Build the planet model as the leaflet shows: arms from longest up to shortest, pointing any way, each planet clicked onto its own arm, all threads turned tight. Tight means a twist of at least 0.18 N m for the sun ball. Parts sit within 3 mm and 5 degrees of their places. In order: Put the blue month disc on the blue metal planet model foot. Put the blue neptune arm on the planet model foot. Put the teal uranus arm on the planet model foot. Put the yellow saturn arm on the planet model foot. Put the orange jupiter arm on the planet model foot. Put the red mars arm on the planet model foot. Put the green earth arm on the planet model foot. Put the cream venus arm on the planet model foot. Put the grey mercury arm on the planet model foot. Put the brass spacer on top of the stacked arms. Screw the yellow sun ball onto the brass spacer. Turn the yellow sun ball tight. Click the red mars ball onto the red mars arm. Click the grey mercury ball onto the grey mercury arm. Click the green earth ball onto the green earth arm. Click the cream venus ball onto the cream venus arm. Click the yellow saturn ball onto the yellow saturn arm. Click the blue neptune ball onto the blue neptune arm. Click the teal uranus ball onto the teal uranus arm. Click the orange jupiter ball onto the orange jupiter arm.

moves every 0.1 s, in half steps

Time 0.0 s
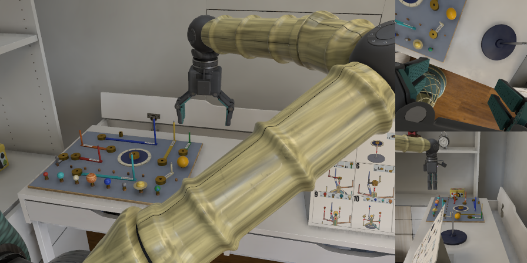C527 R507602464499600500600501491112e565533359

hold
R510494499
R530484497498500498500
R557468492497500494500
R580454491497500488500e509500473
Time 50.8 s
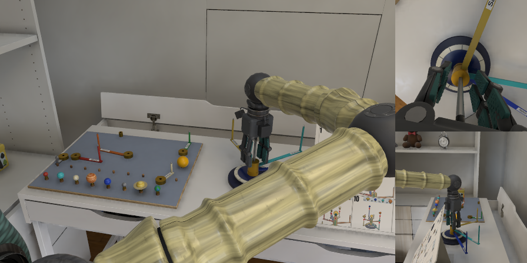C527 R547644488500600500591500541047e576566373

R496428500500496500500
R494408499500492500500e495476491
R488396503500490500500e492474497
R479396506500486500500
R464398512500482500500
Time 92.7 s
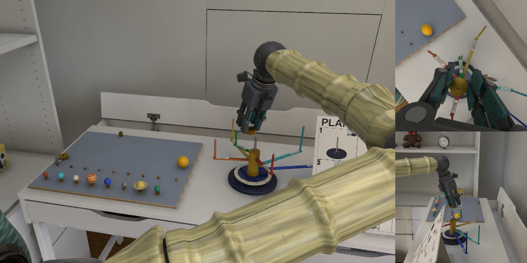C527 R542616490486594531591500541033e581566356

hold
hold
hold
hold
R506500499502500496500
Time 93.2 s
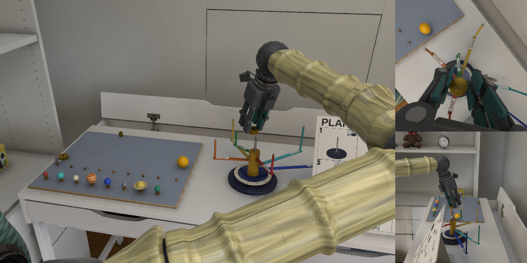C527 R543616490486594531591500541033e581566356

R512504499503500492500
R510510499505500491500
R504516500503500492500
R500518500503500494500
R500518500
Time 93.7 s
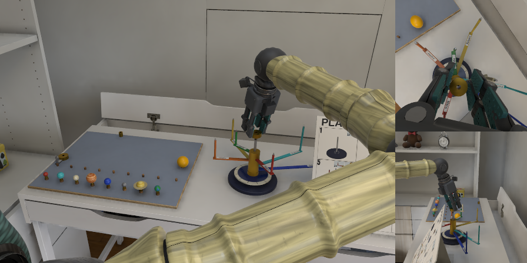C527 R545620490493594534591492541033e582567354

R498514498500500500500
R496512500
R496510500
R496510500
R500510500497500508500
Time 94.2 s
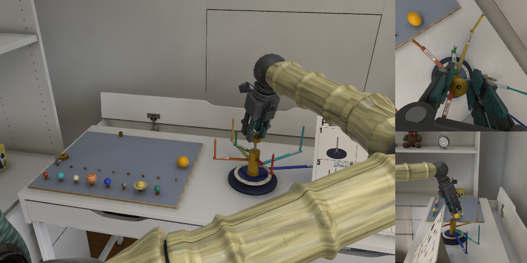C527 R545624490492594534591493541033e582568354

R502510500492500515500
hold
hold
R498496500
hold
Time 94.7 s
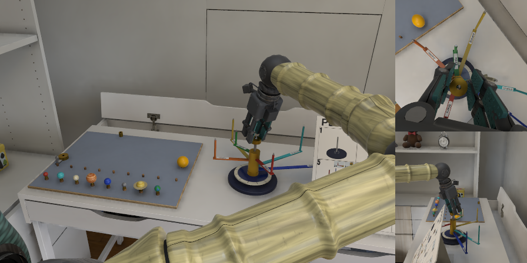C527 R545625490486594531591500541033e582569355

R500502500
R498514500
R498528498e504516500
R498536498
R498534500500500502514
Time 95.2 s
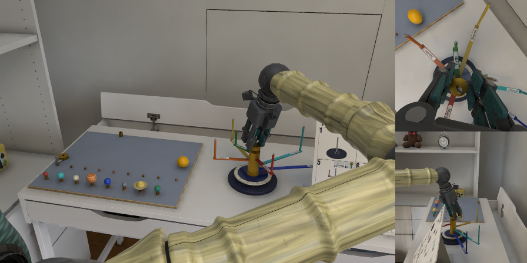C527 R546631490486594531591500541033e583571355

R498520500
hold
hold
hold
hold
R501482494
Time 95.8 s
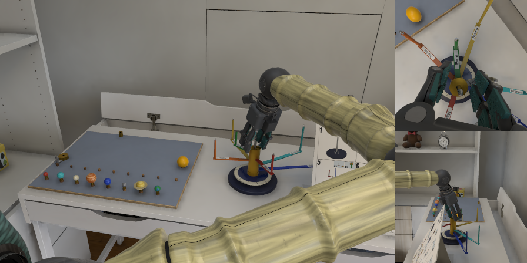C527 R546633490486594531591501541047e583572356

R499460488
R488436481500502498500
R468424480498504498500
R437434489496506498500e488468513
R411458500494508497500e480460534
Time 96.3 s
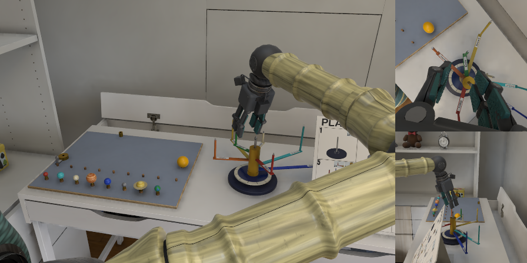C527 R539618486487594531592500538047e582567354

R398484510492510497500e472454551
R393498516492510497500e465450558
R393510518494510499500e463456562
R395516520494508499500e458460568
R397520522494508499500e454460571
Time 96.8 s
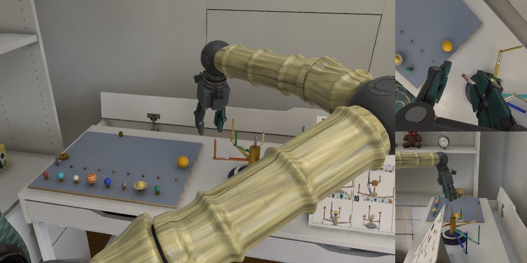C527 R508618491493597525596500529047e572554370

R397524522494510499500e449462573
R399526523494510499500e445466574
R399526523494510499500e441470576
R399524523494510499500e439474576
R399526523494510499500e435478575
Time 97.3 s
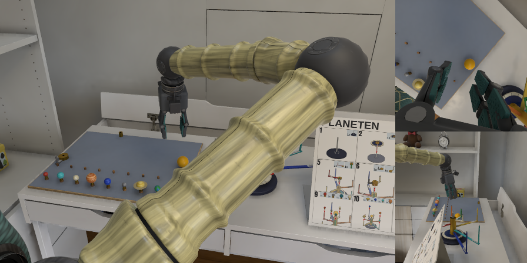C527 R483625496496598520598500520047e556545391

R399524523494508499500e429480574
R399526523494508499500e427484572
R399524523496510500500e425490572
R399526523494510499500e422492570
R399526523494510499500e418496567
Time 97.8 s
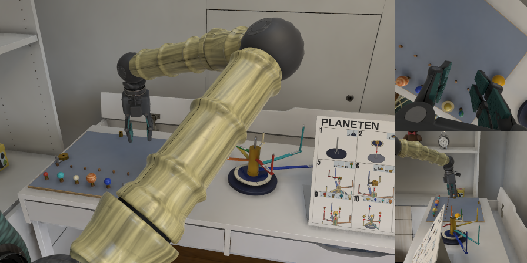C527 R452633503499599513599500511047e535541411

R399526525494510499500e418500565
R399524523496508502500e417504561
R399526523496508502500e415508559
R399526523494510499500e413514556
R399526523494510499500e411518554
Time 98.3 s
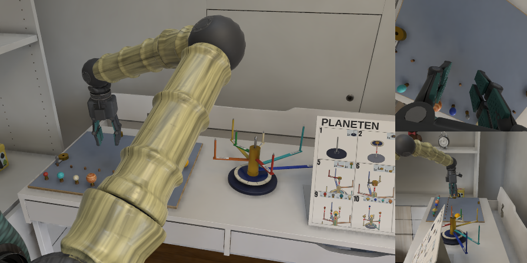C527 R424640509501600507600499501047e511542428

R399526523494510501500e412520548
R399524523496510502500e410524546
R399524523496510502500e409526542
R399526523496508502500e407530540
R399526523496508502500e409534536
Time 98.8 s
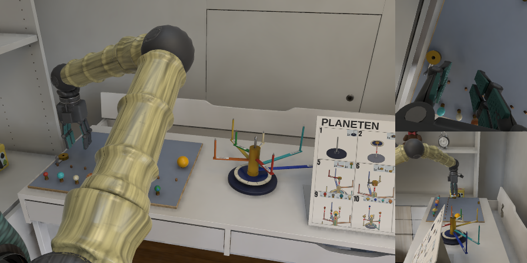C527 R399646515500600502600500493047e485549440

R405524521496506502500e412536532
R424520517498504500500e429530522
R448512512
R475506505
hold
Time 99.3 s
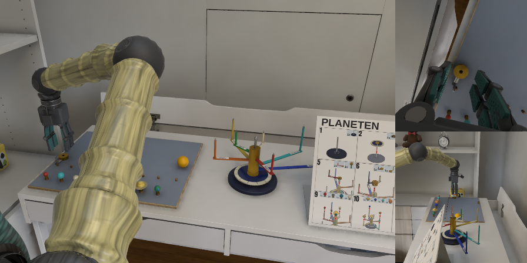C527 R381651519501600500599499490047e468556445

hold
hold
R500520500
R498542500
R498548500
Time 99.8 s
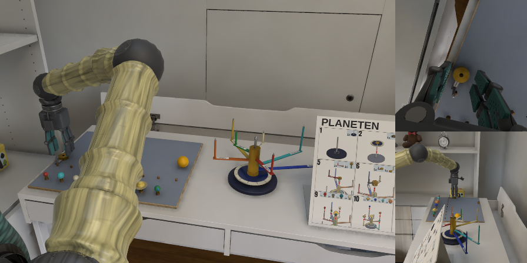C527 R381657519500600500599500490047e468558446

R500540500e501524508
R502522500
hold
hold
R498498498500500500460
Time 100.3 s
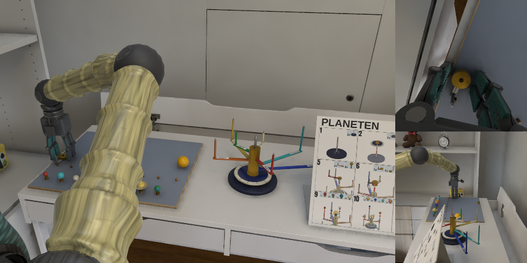C527 R381661519500600500599500490047e468561447

R500500500500500500460
R500500500500500500460
R500500500500500500464
hold
hold
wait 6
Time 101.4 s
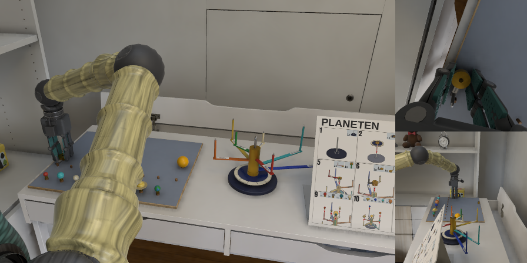C527 R381661519500600500599500490031e468561447

R502486498
R510470497
R539458492
R572456488500502500500e569466480
R594460485500504502500e588466474
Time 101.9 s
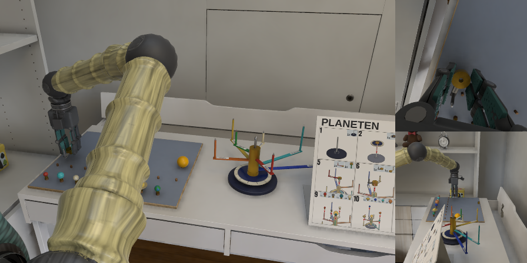C527 R392652517500600501599500489031e476555444

R603464484498506502500e592468468
R605466482498508500500e588470466
R605468482498508498500e585472463
R605470482500506498500e581474461
R605470482500506500500e583478457
